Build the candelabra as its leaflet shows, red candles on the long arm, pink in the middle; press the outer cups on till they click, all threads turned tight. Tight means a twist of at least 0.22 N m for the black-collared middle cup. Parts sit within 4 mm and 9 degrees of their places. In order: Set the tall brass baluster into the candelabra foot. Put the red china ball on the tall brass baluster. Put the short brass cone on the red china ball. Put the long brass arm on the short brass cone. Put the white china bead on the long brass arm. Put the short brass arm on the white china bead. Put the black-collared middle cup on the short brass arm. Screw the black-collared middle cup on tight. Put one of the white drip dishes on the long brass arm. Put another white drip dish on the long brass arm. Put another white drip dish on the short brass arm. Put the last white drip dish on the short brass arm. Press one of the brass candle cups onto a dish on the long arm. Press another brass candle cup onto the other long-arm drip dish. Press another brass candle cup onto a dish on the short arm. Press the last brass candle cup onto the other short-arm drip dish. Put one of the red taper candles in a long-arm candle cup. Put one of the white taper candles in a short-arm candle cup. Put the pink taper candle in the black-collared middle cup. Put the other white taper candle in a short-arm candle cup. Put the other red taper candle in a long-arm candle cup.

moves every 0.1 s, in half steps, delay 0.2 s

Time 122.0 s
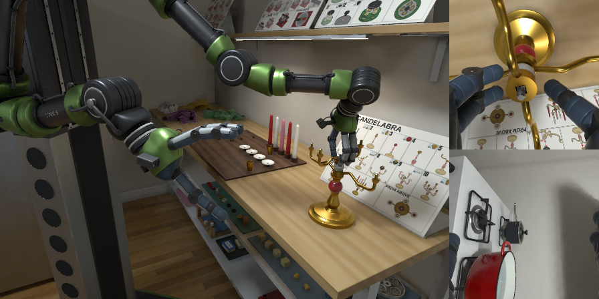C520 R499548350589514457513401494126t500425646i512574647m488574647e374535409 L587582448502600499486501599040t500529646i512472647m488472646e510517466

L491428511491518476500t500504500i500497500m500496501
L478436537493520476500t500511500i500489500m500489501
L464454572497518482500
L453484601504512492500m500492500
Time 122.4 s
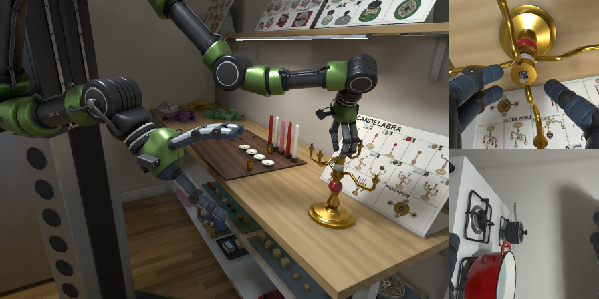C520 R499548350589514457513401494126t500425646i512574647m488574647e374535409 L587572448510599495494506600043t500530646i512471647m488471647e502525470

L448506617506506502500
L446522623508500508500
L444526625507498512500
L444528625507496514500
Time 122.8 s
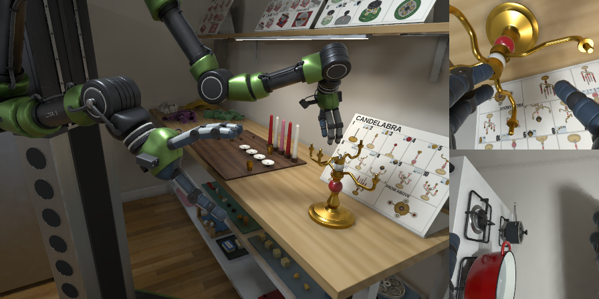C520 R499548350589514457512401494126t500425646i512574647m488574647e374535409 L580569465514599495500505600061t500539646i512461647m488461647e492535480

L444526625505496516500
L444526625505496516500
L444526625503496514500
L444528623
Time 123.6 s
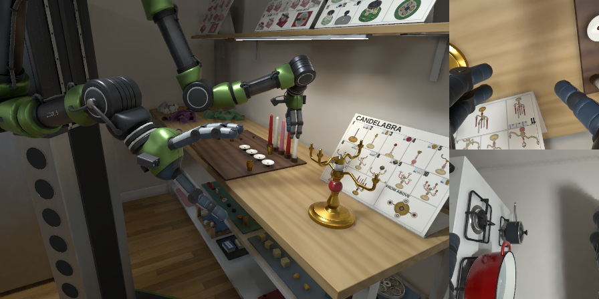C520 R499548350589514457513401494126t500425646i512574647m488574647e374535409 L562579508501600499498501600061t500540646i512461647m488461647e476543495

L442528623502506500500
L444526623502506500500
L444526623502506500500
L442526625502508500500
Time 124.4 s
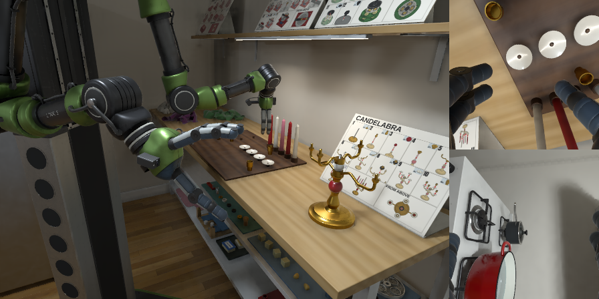C520 R499548350589514457513401494126t500425646i512574647m488574647e374535409 L543589550501600499507501600061t500540646i512461647m488461647e462547502

L444526623502506500500
L442526623502506500500
L444528623502506500500
L446532617502506500500
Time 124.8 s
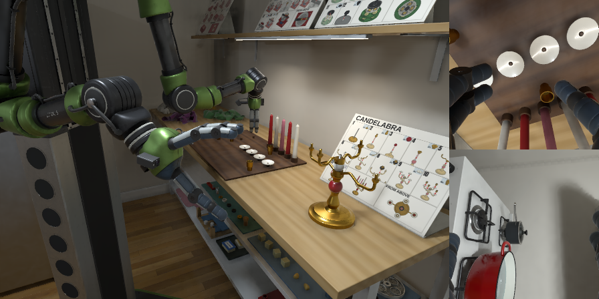C520 R499548350589514457513401494126t500425646i512574647m488574647e374535409 L534593572500600499511501599061t500540646i512461647m488461647e461546506

L450536607502506500500
L462544578
L478546545502504500500
L491534517
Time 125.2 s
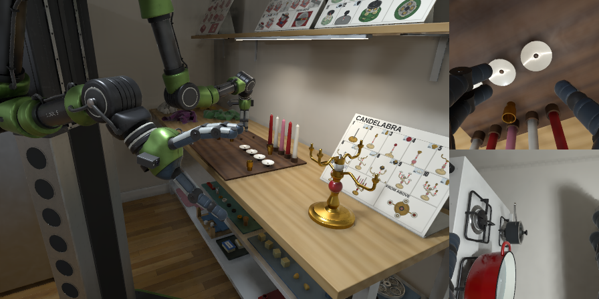C520 R499548350589514457513401494126t500425646i512574647m488574647e374535409 L525599591500600499514501599061t500540646i512461647m488461647e463545513

hold
hold
hold
hold
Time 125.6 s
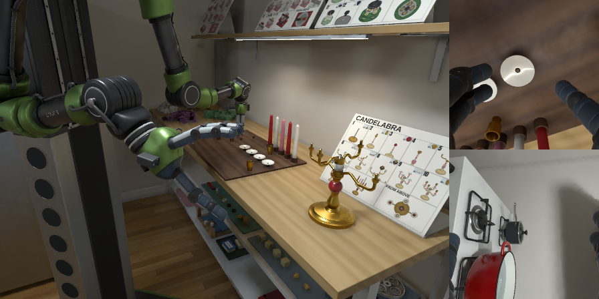C520 R499548350589514457513401494126t500425646i512574647m488574647e374535409 L523605596500600499516501599061t500540646i512461647m488461647e463545514

hold
hold
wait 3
B502504500
B506515500
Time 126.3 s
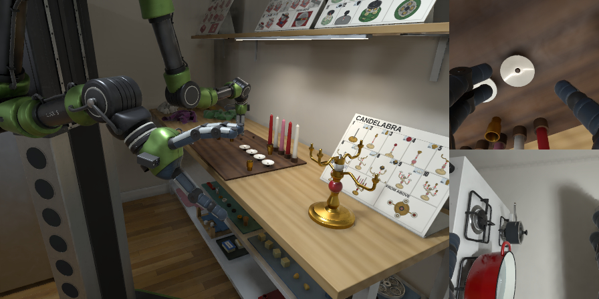C520 R499548350589514457513401494126t500425646i512574647m488574647e374535409 L523605595500600499516501599061t500540646i512461647m488461647e463545514

B511529499
L504506506 B515539499
B516542499
B514537500
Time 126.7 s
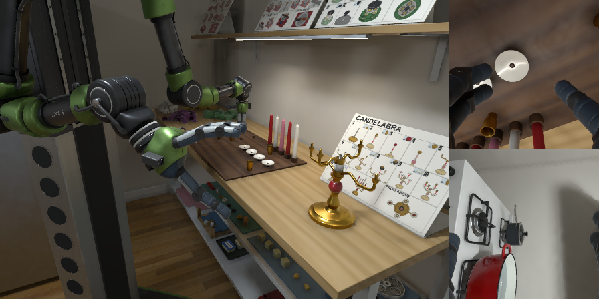C520 R503548355589514457512401494126t500425646i512574647m488574647e381535418 L528603601501600500516500599061t500540646i512461647m488461647e470545523

B510525500
hold
hold
hold
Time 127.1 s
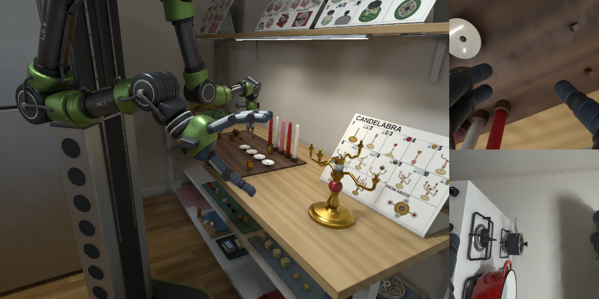C520 R515548371589514457513401495126t500425646i512574647m488574647e389535429 L539607616500600499516502599061t500540646i512461647m488461647e477545532

hold
hold
hold
hold
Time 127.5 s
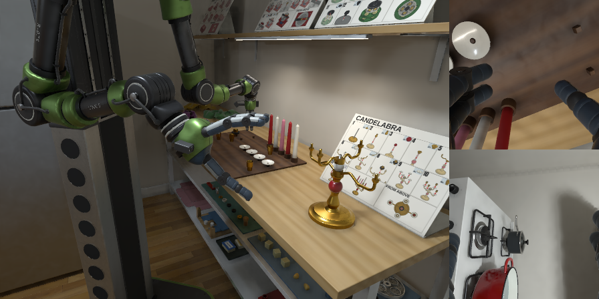C520 R511548366589514457512401494126t500425646i512574647m488574647e388535427 L536604612501600500516500599061t500540646i512461647m488461647e476545532

hold
hold
hold
hold
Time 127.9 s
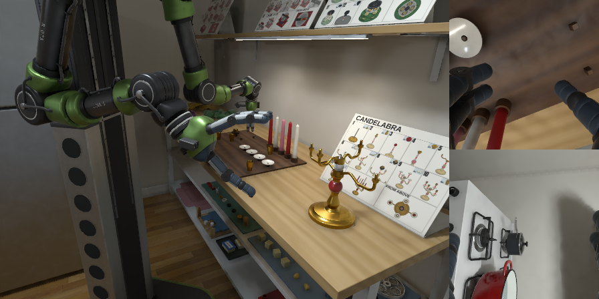C520 R513548369589514457513401495126t500425646i512574647m488574647e388535428 L538605614500600499516501599061t500540646i512461647m488461647e477545532

hold
L491504520
L480510541500502500500
L468514568500504500500
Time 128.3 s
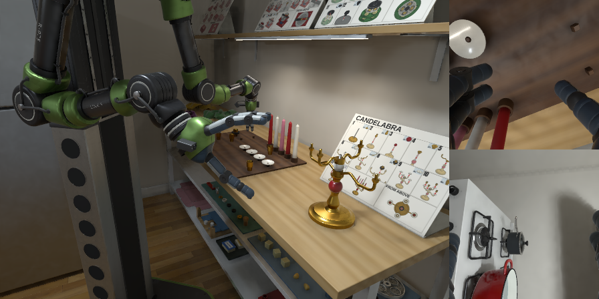C520 R513548368589514457512401494126t500425646i512574647m488574647e388535427 L537605613500600500516500599061t500540646i512461647m488461647e477545532

L457516588
L447520603500504500500
L444522611502504500500
L444522613502506500500
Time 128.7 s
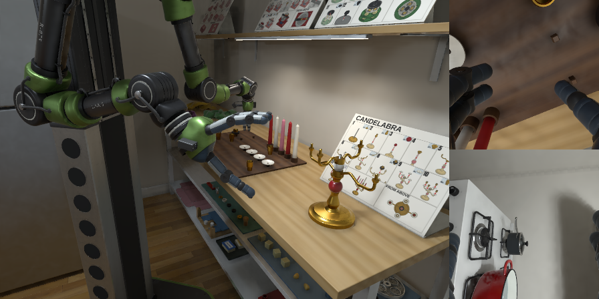C520 R513548368589514457513401494126t500425646i512574647m488574647e388535427 L532608625500600499518501598061t500540646i512461647m488461647e479543540

L448520607
L455516590502504500500
L464512568
L476506539502502500500
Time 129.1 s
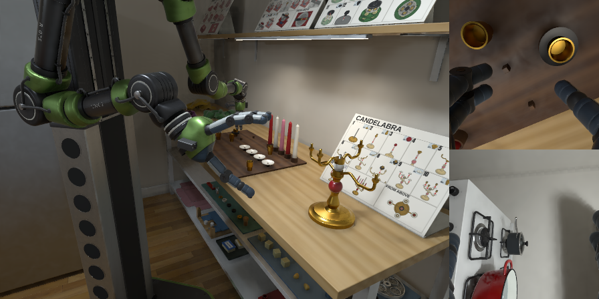C520 R513548368589514457513401494126t500425646i512574647m488574647e388535427 L523612644500600499520501598061t500540646i512461647m488461647e480537554

L489502517
hold
hold
hold
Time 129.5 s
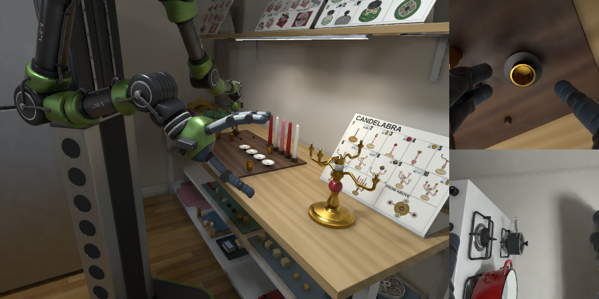C520 R513548368589514457513401494126t500425646i512574647m488574647e388535428 L519613651500600499522501598061t500540646i512461647m488461647e481534558

hold
L500512498
L500524498
L500536498
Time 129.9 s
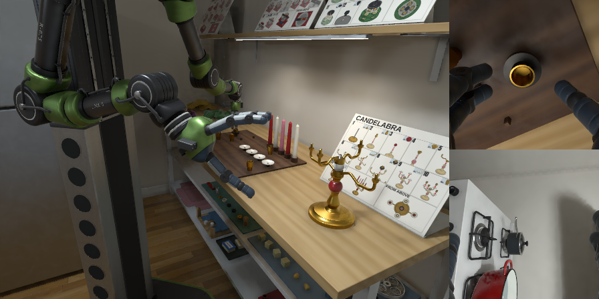C520 R513548368589514457513401494126t500425646i512574647m488574647e388535428 L519614651500600500522500598061t500540646i512461647m488461647e481534559

L498540498t500496500i500504500m500504500
L498540498t500488500i500512500m500512500
L498538496t500488500i500512500m500512500
L498524498t500498499i500502499m500502499
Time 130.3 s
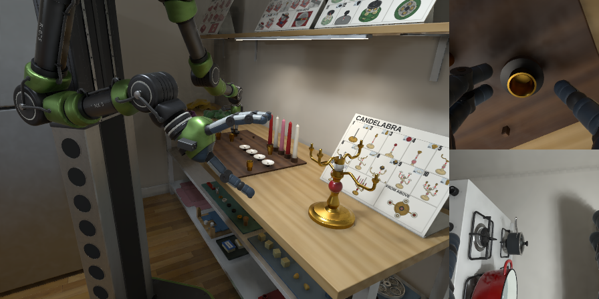C520 R513548368589514457513401494126t500425646i512574647m488574647e388535428 L519621651500600499522501598054t500536646i512464647m488464647e482532561

Lt500492498i500506499m500506499
Lt500487496i500511498m500510498
Lt500481495i500515497m500515497
hold
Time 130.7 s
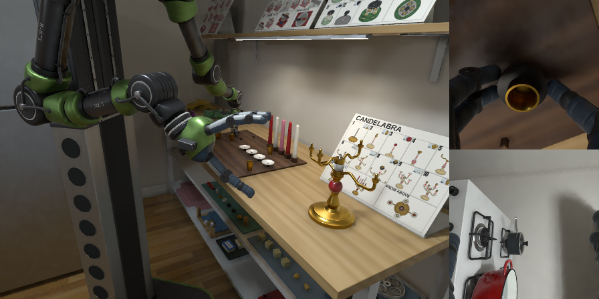C520 R513548368589514457513401494126t500425646i512574647m488574647e388535428 L519624651500600500522500598041t500529645i512471646m488471646e483531563

L500498498t500483495i500514496m500514496
hold
L500496498i500514497m500514497
L500488498t500484495m500513497
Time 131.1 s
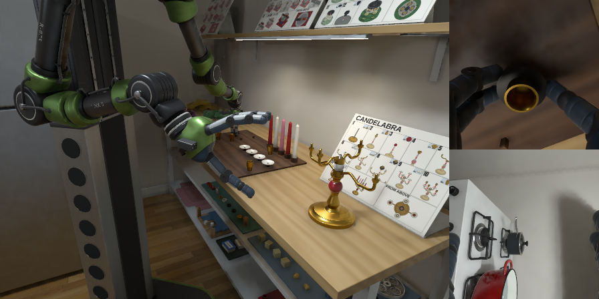C520 R513548368589514457513401494126t500425646i512574647m488574647e388535428 L519624651500600500522500598039t500528645i512472646m488472646e483531563

L498476500
L498468500
L498468498
L498476498
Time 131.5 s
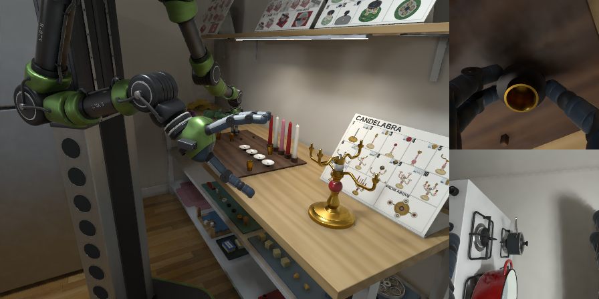C520 R513548368589514457513401494126t500425646i512574647m488574647e388535428 L520621651500600500522500598039t500528645i512471647m488471646e482532561

L498484498
hold
hold
L500498498
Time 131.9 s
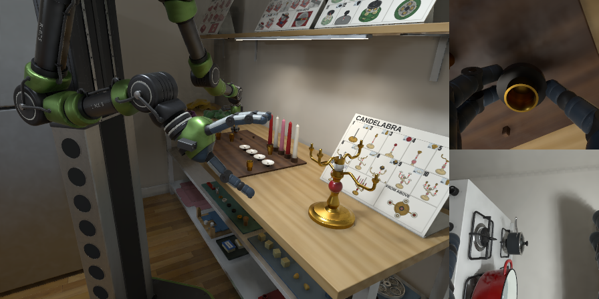C520 R513548368589514457513401494126t500425646i512574647m488574647e388535428 L519618651500600500522500598039t500528645i512471647m488471646e482533560

hold
L503494488
L510488467
L521482437
L531472408
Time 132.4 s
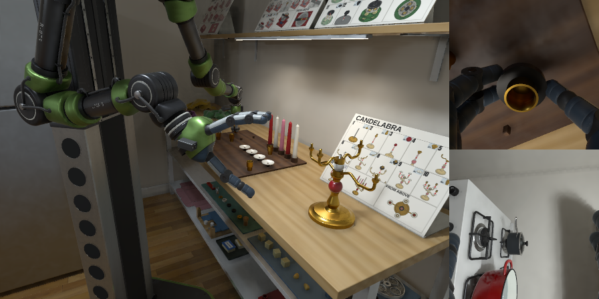C520 R513548368589514457513401494126t500425646i512574647m488574647e388535428 L520618650500600500522500598039t500528645i512471647m488471646e481534558

L538468386
L542464376
L543464372
L545464371
